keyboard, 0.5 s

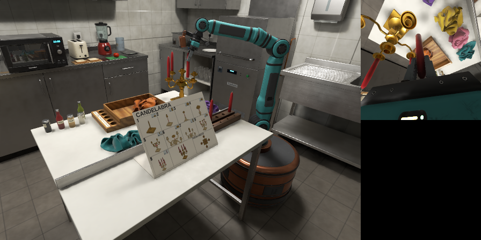R 58 306 1440, -33 94 -6, 17 -1 -99, 20. Base. Camera 663, 1 47 88, 100 -2 0

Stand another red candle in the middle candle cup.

> a29 r34 w96 x20
